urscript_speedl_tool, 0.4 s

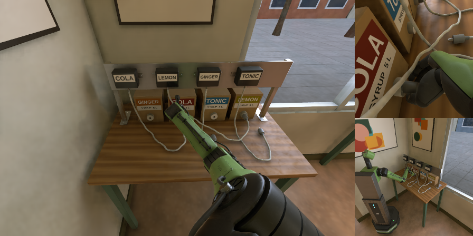R 30 575 663, -29 69 66, 92 40 -2, 27, tips 14 27 124, 25 68 125, 6 69 125, -10 41 61. Base. Head -46 40. Camera 630, 0 65 76, 100 0 0

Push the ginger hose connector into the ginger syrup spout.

speedl(in_tool([-0.010, -0.003, -0.018, 0.00, 0.00, 0.00]), a=5)
rq_move(108)
set_thumb([0.000, -0.004, 0.000])
set_index([-0.007, 0.008, 0.000])
set_middle([0.001, 0.004, 0.000])
set_ring([0.000, -0.004, 0.007])
set_base([0.000, 0.000, 0.000])
set_head([0.00, 0.00])
